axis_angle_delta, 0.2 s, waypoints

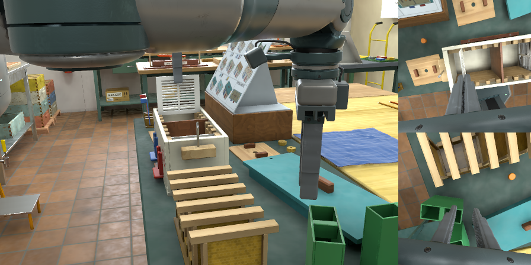R 585 -494 146, 0 0 -100, 54 84 0, 35. L 567 110 231, 0 0 -100, -16 -99 0, 2. Base. Camera 253 -933 393, 32 90 -29, 94 -35 -3

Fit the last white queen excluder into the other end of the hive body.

right position: 0.0 0.0 0.0
left position: 0.0 0.1 -3.0; rotation: -0.47 -0.67 -0.58 0.1; gripper: 0.0
base: 0.0 0.0 0.0
